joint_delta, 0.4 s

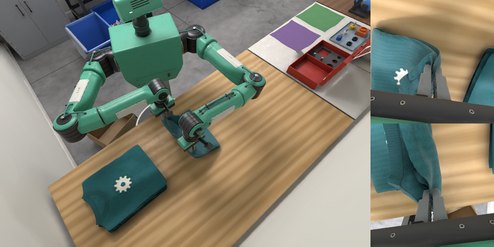R joints 99 21 -88 123 -81 92 80, 395 -20 988, 1 -3 -100, 38 -93 3, 4. L joints 87 24 -76 94 88 -100 -90, 599 55 990, 1 -3 -100, 37 -93 3, 5. Torso joints 577. Base. Camera 1002 -33 1900, -51 9 -86, 29 95 -7

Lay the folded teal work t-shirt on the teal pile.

R500501500500500500500496 L500499500499500500500495 B505489500
